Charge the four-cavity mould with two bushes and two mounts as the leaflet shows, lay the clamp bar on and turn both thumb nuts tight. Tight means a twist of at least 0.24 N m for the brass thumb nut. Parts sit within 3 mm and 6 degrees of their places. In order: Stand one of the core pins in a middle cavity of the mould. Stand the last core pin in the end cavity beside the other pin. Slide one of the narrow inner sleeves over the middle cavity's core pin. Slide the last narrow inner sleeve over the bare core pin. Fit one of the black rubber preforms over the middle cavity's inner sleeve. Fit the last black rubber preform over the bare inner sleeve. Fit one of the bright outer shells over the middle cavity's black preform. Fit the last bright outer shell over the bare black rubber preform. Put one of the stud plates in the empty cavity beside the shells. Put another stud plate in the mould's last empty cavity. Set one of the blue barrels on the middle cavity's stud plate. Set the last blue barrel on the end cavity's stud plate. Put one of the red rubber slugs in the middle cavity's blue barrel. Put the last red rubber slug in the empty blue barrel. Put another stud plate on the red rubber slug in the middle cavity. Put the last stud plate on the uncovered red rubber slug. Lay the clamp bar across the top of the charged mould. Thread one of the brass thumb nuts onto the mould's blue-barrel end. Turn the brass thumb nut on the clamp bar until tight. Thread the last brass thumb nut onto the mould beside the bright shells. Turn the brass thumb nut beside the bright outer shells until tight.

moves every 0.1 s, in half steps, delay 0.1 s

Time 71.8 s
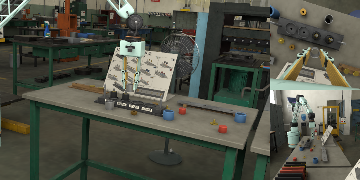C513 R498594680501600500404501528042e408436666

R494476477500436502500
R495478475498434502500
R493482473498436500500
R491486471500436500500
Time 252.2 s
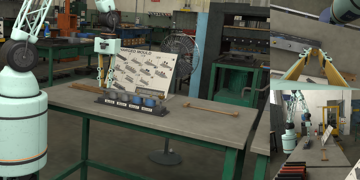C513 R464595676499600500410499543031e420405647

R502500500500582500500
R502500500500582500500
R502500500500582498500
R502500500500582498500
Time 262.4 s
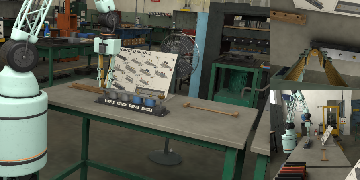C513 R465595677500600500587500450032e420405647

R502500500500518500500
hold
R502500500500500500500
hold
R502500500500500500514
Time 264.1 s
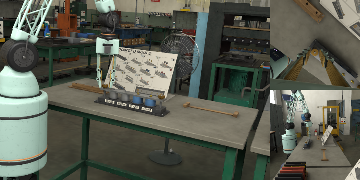C513 R465595677500600500598500518042e420405647

R500500500500418500500
R500500500500418500500
R500500500500418500500
R500500500500418500500
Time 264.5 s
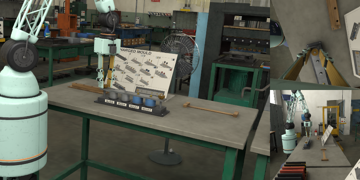C513 R465595677500600500570500572042e420405647

R500500500500418500500
R500500498500418500500
R500500500500418500500
R500500500500418500500
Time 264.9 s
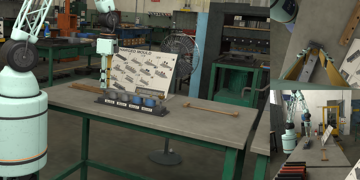C513 R465595676500600500516500599042e420405647

R500500500500418500500
R500500500500418500500
R500500500500418500500
R500500500500418500500
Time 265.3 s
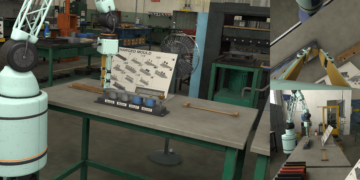C513 R465595677500600500456500590042e421405647

R500500500500418500500
R500500500500418500500
R500500500500418500500
R500500500500418500500
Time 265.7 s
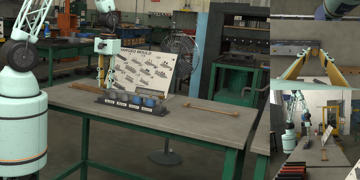C513 R465595677500600500412500548042e421405647

R500500500500418500500
R500500500500418500500
R500500500500418498500
R500500500500418498500
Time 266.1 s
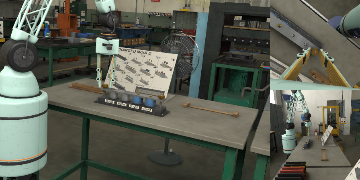C513 R465595677500600500401500488042e421405647

R500500500500418500500
R502500500500418500500
R500500500500418500500
R500500498500418500500
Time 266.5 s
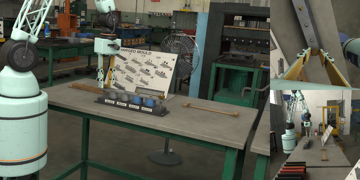C513 R465595677500600500426500433042e421405647

R500500500500418500500
R500500500500418500500
R500500500500418500500
R500500500500418500500
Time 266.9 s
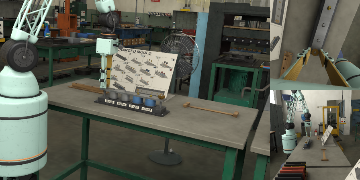C513 R465595677500600500479500402042e421405647

R500500500500418500500
R500500500500428500500
R500500500500458500500
hold
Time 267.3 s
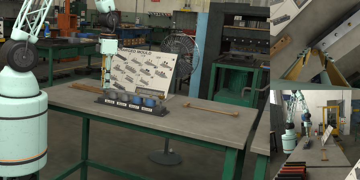C513 R465595677500600500533500406042e421405647

hold
R500500500500502500480
hold
R500500500500500500500
hold
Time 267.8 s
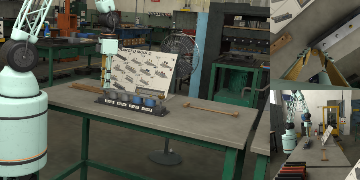C513 R465595677500600500534500406042e421405647

hold
hold
hold
R500500500500524500500
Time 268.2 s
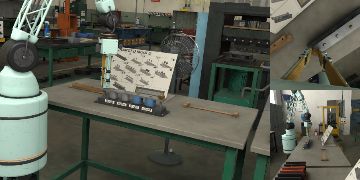C513 R465595677500600500535500406032e421405647

R500500500500558500500
R500500500500576500500
R500500500500580500500
R500500500500582500500
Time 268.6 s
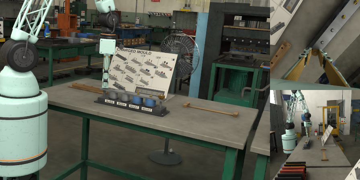C513 R465595677500600500501500400032e421405647

R500500500500582500500
R500500500500580500500
R500500500500580500500
R500500502500582500500
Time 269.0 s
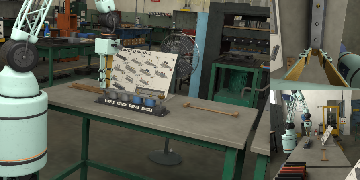C513 R465595676500600500443500418032e421405647

R500500502500582500500
R500500502500582500500
R502500502500580500500
R502500502500580500500
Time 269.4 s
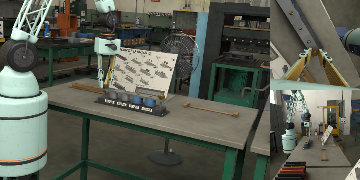C513 R465596676500600500406500465032e421405647

R502500502500580500500
R502500502500582500500
R502500502500582500500
R502500502500582500500
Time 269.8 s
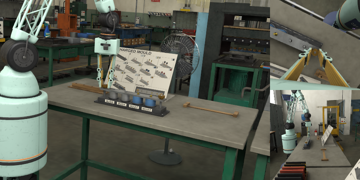C513 R464596676500600500403500524032e421405647

R502500502500580500500
R502500502500580500500
R502500502500580500500
R502500500500582498500
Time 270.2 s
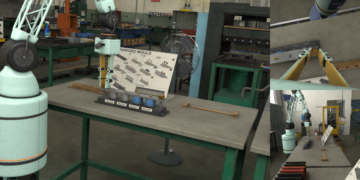C513 R464596676500600500434500575032e421405647

R502500500500582498500
R502500500500580498500
R504500500500580500500
R504500500500582500500
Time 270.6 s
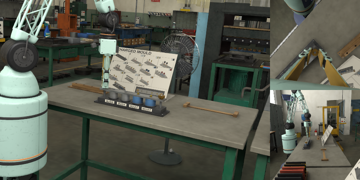C513 R464596677500600500489500599032e420405647

R504500500500582500500
R502500500500580498500
R502500500500580498500
R502500500500580500500
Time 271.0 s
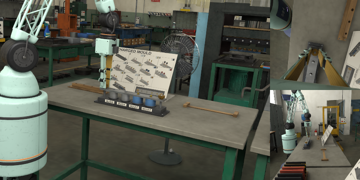C513 R464596677500600500547500588032e421405647

R502500500500576500500
R502500498500548500500
hold
R502500498500502500500
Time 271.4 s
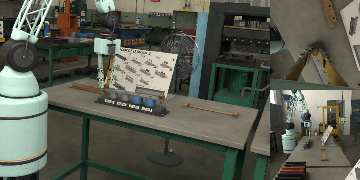C513 R464596677500600500584500554032e421405647

hold
hold
R502500498498514500500
R502500498498530500500
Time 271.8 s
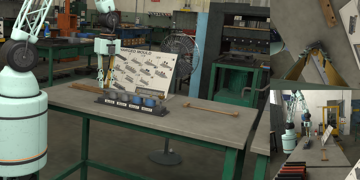C513 R464596677500600500585500553032e421405647

R502500498500538500500
R502500498500538500500
R502500498500538500500
R502500498498540500500
